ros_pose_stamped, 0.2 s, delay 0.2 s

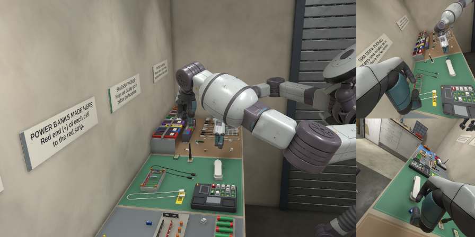R 689 -213 86, -1 0 -100, 9 100 0, 6, tips 24 39 133, 26 77 135, 9 55 93. L 799 247 384, 0 0 -100, -50 87 0, 10, tips 24 -37 133, 26 -80 136, 9 -55 93. Base. Camera 599 1330 773, 20 -93 -31, -98 -20 -4
right_pose: {position: {x: 0.6891, y: -0.2129, z: 0.0856}, orientation: {x: -0.046, y: -0.999, z: -0.001, w: 0.006}}
right_gripper: {position: 0.0061}
right_thumb: {thumb_x: 0.0244, thumb_y: 0.0394, thumb_z: 0.1329}
right_index: {index_x: 0.0263, index_y: 0.0774, index_z: 0.1350}
right_middle: {middle_x: 0.0085, middle_y: 0.0545, middle_z: 0.0926}
left_pose: {position: {x: 0.7994, y: 0.2474, z: 0.3843}, orientation: {x: -0.258, y: 0.966, z: 0.000, w: 0.001}}
left_gripper: {position: 0.0100}
left_thumb: {thumb_x: 0.0238, thumb_y: -0.0367, thumb_z: 0.1333}
left_index: {index_x: 0.0259, index_y: -0.0796, index_z: 0.1356}
left_middle: {middle_x: 0.0087, middle_y: -0.0547, middle_z: 0.0925}
base: {forward: 0.0000, left: 0.0000, turn_left: 0.000}

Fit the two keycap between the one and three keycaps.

right_pose: {position: {x: 0.7067, y: -0.3332, z: 0.0851}, orientation: {x: -0.297, y: -0.955, z: 0.004, w: 0.004}}
right_gripper: {position: 0.0060}
right_thumb: {thumb_x: 0.0244, thumb_y: 0.0395, thumb_z: 0.1329}
right_index: {index_x: 0.0260, index_y: 0.0772, index_z: 0.1349}
right_middle: {middle_x: 0.0085, middle_y: 0.0546, middle_z: 0.0928}
left_pose: {position: {x: 0.7994, y: 0.2476, z: 0.3833}, orientation: {x: -0.258, y: 0.966, z: 0.001, w: 0.000}}
left_thumb: {thumb_x: 0.0239, thumb_y: -0.0368, thumb_z: 0.1333}
left_index: {index_x: 0.0256, index_y: -0.0796, index_z: 0.1354}
left_middle: {middle_x: 0.0087, middle_y: -0.0545, middle_z: 0.0924}
base: {forward: 0.0001, left: 0.0001, turn_left: 0.000}
